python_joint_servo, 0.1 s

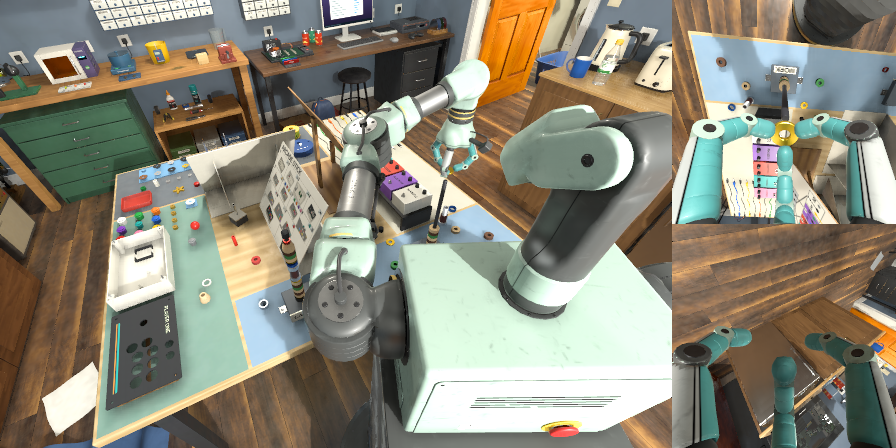R joints 2 43 68 75 80 -107 -11, 307 -772 129, 63 -16 -76, 74 -20 65, 54, tips 0 -49 144, 31 18 147, 19 -11 99. L joints 98 -4 -79 60 138 -129 82, 544 -76 342, 0 0 -100, -87 49 0, 25, tips 0 21 133, 18 -9 132, -18 -9 131. Torso joints 418. Base. Camera -177 199 857, 71 4 -70, 1 -100 -5
right.servo_j([0.030, 0.752, 1.181, 1.317, 1.396, -1.871, -0.190])
right.gripper.move(0.054)
right.move_thumb(0.000, -0.049, 0.144)
right.move_index(0.031, 0.018, 0.147)
right.move_middle(0.019, -0.011, 0.099)
left.servo_j([1.710, -0.075, -1.384, 1.042, 2.407, -2.247, 1.423])
left.gripper.move(0.025)
left.move_thumb(0.000, 0.021, 0.133)
left.move_index(0.018, -0.009, 0.132)
left.move_middle(-0.018, -0.009, 0.131)
torso.move(0.418)
base.move(0.000, 0.000, 0.000)

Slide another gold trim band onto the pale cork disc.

right.servo_j([0.031, 0.752, 1.181, 1.316, 1.396, -1.871, -0.190])
right.gripper.move(0.051)
right.move_thumb(0.000, -0.044, 0.142)
right.move_index(0.031, 0.018, 0.146)
right.move_middle(0.018, -0.011, 0.095)
left.servo_j([1.709, -0.076, -1.382, 1.040, 2.403, -2.246, 1.420])
left.gripper.move(0.010)
left.move_thumb(0.000, 0.018, 0.131)
left.move_index(0.010, -0.005, 0.127)
left.move_middle(-0.012, -0.007, 0.128)
